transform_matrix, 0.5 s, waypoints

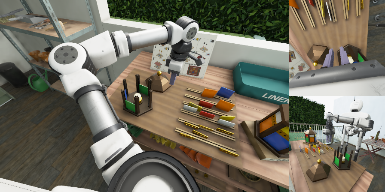R 686 -44 210, -1 1 -100, -98 22 1, 20. Base. Camera 247 14 576, 65 12 -75, 18 -98 0
matrix: -0.222 -0.975 -0.007 0.686 -0.975 0.222 0.006 -0.044 -0.004 0.008 -1.000 0.210; gripper: 0.020
base: 0.000 0.000 0.000

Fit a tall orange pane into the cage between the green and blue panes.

matrix: -0.141 -0.990 0.000 0.761 -0.990 0.141 0.000 -0.217 0.000 0.000 -1.000 0.189
